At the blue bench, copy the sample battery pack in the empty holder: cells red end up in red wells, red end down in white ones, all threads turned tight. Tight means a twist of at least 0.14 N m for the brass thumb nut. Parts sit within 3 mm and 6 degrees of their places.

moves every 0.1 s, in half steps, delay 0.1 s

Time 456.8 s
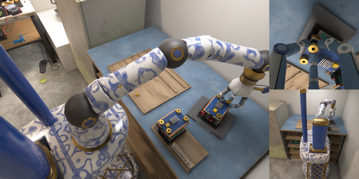C552 R612660356500600500432500427020t500481647i515508646m484508647e531588355

R500500500501390499500i502501500m498502500
R500500500500390500500t500499500m498502500
R500500497500392500500m498504501
R500502497503390500500m497506501
R500500500503390500500m498502500
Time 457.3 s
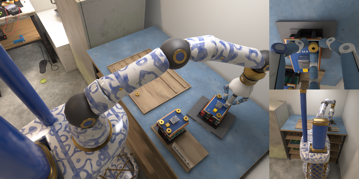C552 R612660356500600500528500404025t500479646i518509646m482509646e531585352

R500500500500390500500i501501500m499501500e500496494
R500500500500390500500
R500500500500390500500m501500500
R499498499501390499500
R499498501501392501500
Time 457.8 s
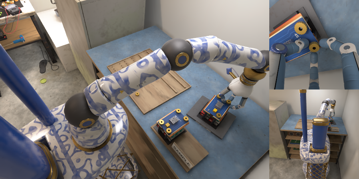C552 R612660356500600500599500486027t500479646i518510646m481511646e532584349

R500500500501392501500
R501500499500390500500
R500498500501390499500
R499498501503390500500
R500500500500392500500
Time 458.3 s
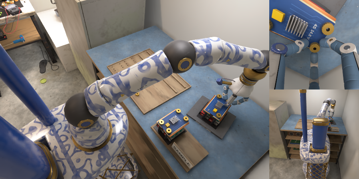C552 R612660356500600501562499578027t500479646i519510646m481511646e533582344

R500500500500390500500
R500500500500390500500
R500500500500390500500
R500500500500390500500e501498493
R500500500503392500500
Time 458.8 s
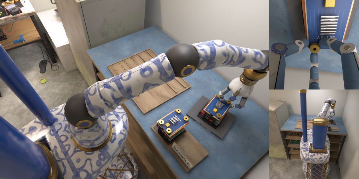C552 R612660356500600500464500593027t500479646i518510646m481511646e534582340

R499500501503390500500
R500498500500390500500t500502500i499500500m501499500
R500500500500390500500t500505500i499498501m503498500
R500502497501398499500m503498500
R499500499501436499500t500505500i498498501m504498500
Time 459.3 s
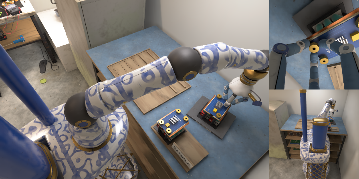C552 R612660356499600500402499517022t500482647i516510646m483510646e535582337

R500498500t500499500i497498500m504498500
R501498501500498500500t500500499i496497500m500501500
R500500500i496497500
R499500499500508500500t500504499i497498498m504497498
R500500500500546500500t500507498i493496496m509495496
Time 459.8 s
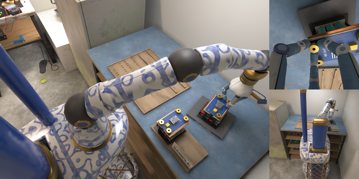C552 R612660356500600500400500500019t500482646i513508647m483510647e535582336

R499500501500588500500i495497496
R499500501500606500500i493497496m508494496
R500500500499608501500t500507497i491497496m508493496
R500500500499608501500i490498495m509492495
R500500500497610500500t500509496i488497495m510492495
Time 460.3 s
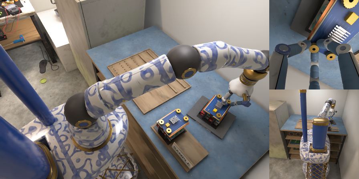C552 R612660356500600501426499567016t500484646i514506646m486510646e534581338

R500498500499610499500
R500500500500610500500
R500500500500610500500m510491494
R500500500499610501500
R500500500499610501500e496508521
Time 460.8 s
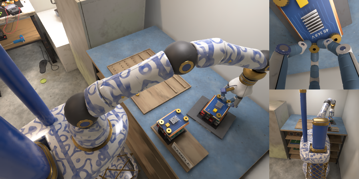C552 R612660357500600500530500595016t500485646i514507646m486510646e533581342

R501500499500610500500
R501500499500610500500i488498495
R501500499499610501500
R501500499499608501500
R500500497499610499500
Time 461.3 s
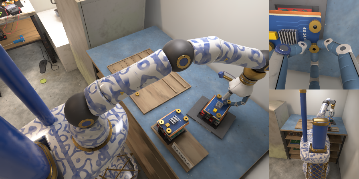C552 R612660357499600500598500522016t500485646i514507646m486509646e532583347

R501500496499610499500
R501500496499610501500
R501500496499610501500
R499500496499610501500
R499500496499610499500
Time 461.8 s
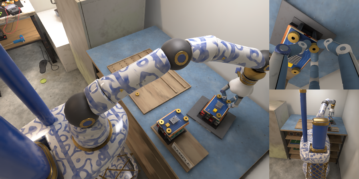C552 R612660357500600501569501427016t500485646i514507646m486509646e532584350

R499500496497610500500
R499500496499610501500i485502494m509491494
R499500496499610501500i487501495m509491495
R499500496499610501500e495512514
R499500496497610500500t500507497i491499496m507494496
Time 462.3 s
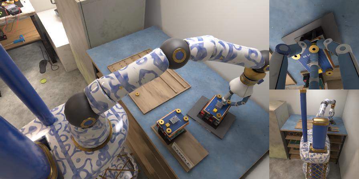C552 R613660357500600500472500404016t500484646i513507646m485509646e532586353

R497500497497610500500t500502499i497500499m503498499
R497500497500594500500t500499500i501500500m500501500
R497500497500518500500t500499500i502501500
R499500499500436500500t500498500m499501500
R500500500500398500500t500498500i502502500m498502500
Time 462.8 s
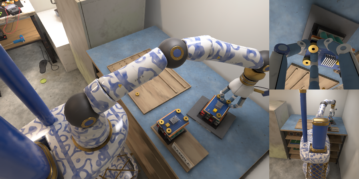C552 R612660356500600500425500434019t500482647i515507646m484509647e531588355

R500500500500390500500t500497499i503502500m497503499
R499500501501390499500
R499500499503390500500i502501500m498502500
R499500496501390501500e501498493
R500502497500392500500m496505502
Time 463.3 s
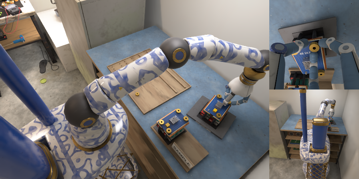C552 R612660356500600500518500402025t500478646i518509646m483510645e531585352

R500500503501390499500i501501500m499501501
R500498500501390499500m500499500
R501500499500390500500
R499500501501390501500
R500498500501390501500i500501500
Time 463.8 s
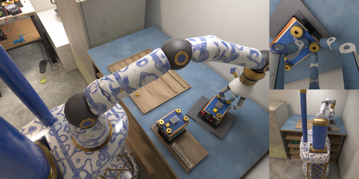C552 R612660356500600500594500466027t500479646i519510646m481511646e532584350

R500498500500390500500
R500500500501392499500
R500500500503392500500
R500498500500390500500
R500498500500390500500
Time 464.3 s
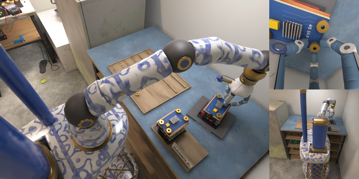C552 R612660356500600501577500564028t500478646i519511646m481511646e533582345

R499500501500390500500
R500500500500390500500
R500500500500390500500
R500500500501392501500
R500500500501390501500e501502490
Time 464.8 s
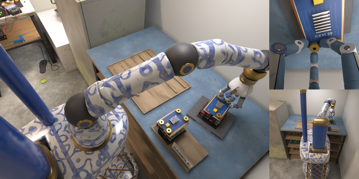C552 R612660357500600500494500600027t500478646i518511646m481511646e534581341

R500500500501390499500
R499498501501390499500
R499498499500390500500t500501500i499499500m501499500
R500502497500392500500t500504501i498497501m503498501
R500502497500400500500
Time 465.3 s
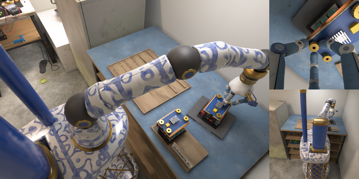C552 R612660357500600500407500536025t500479646i516510646m482511646e534581338

R500500500501436499500t500504500i497498500m504498500
R500500500500478500500t500506500i496497500m505497500
Rt500501500i496497500m501500500
R500500500500500500500t500502499i499499500m502499499
Rt500505497i495497497m507496497
R499500501500508500500t500509496i491495494m511494494
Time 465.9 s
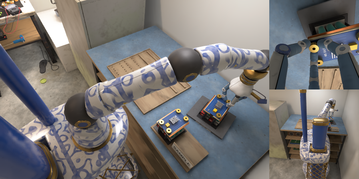C552 R612660356500600500400500498019t500483647i514508647m484509647e535582336

R499500501500550500500t500513494i486492491m516491491
R500500500500592500500t500514493i484492490m517490490
R500498500500612500500
R500498500500614500500
R500500500499616501500i483494491
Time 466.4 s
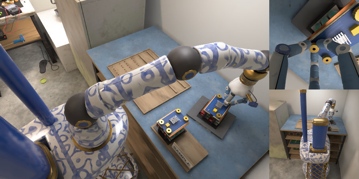C552 R612660356500600500410500544015t500485646i513506646m486509646e534581338

R500498500499616501500
R500498500499616499500t500512494i483495491m515488490
R500500500499616499500
R501498499499616501500
R501498499499616501500e498508523
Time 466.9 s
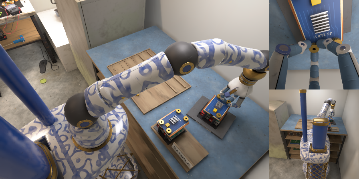C552 R612660357500600500508500600015t500485646i513506646m486509646e533581342

R501500499500616500500
R501500499499616499500i482495490m514487491
R500498497499616501500
R500498497499616501500
R501500496500614500500
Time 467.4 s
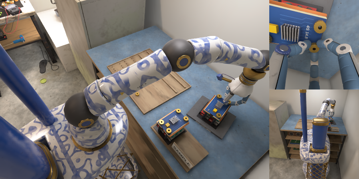C552 R612660357500600500592500538015t500485646i514507646m486509646e532583347

R500500497499614499500
R499500496499616501500i481496491
R500500497499616501500
R499500496499616501500
R499500496499616501500i480498491m513486491
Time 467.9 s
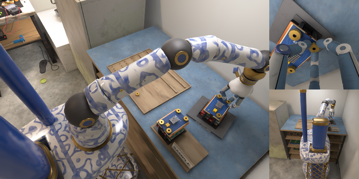C552 R612660357500600501583500445015t500485646i514506646m487509646e532584350

R499500496497616500500
R499500496497616500500
R499500496500616500500
R497500497500610500500i479499490m512485491e496510518
R497500497499576501500
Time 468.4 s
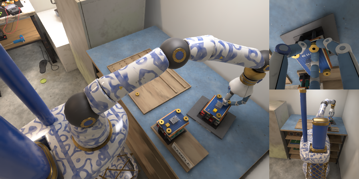C552 R612660357500600500490500401015t500484646i514505646m488510646e531586353

R497500497499540501500t501513494i479501490m511483491
R497500497500524500500
R499500499500518500500
R499500499499514501500t501513494i479502491m511482491
R499500499499510501500
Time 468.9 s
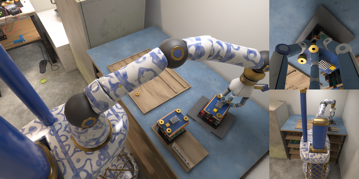C552 R612660357500600501440501420015t500484646i514505646m487510646e531588355

R499500499500508500500
R499500499500506500500i486493492m510482491
R499500499500504500500t501514493i488491492
hold
hold
